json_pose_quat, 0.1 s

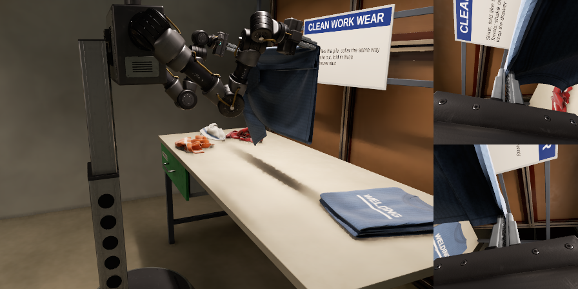R 602 -388 1376, 96 1 -27, 27 0 96, 4. L 597 252 1375, 96 1 -27, -27 0 -96, 4. Base. Camera -141 -1445 1340, 33 91 -24, 94 -35 -1
{"right": {"position": [0.602, -0.388, 1.376], "rotation": [0.424, 0.563, 0.565, 0.429], "gripper": 0.004}, "left": {"position": [0.597, 0.252, 1.375], "rotation": [0.428, -0.566, 0.562, -0.425], "gripper": 0.004}, "base": [0.000, 0.000, 0.000]}

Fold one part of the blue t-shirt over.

{"right": {"position": [0.601, -0.387, 1.378], "rotation": [0.426, 0.562, 0.564, 0.430], "gripper": 0.002}, "left": {"position": [0.597, 0.252, 1.378], "rotation": [0.430, -0.566, 0.559, -0.428], "gripper": 0.002}}
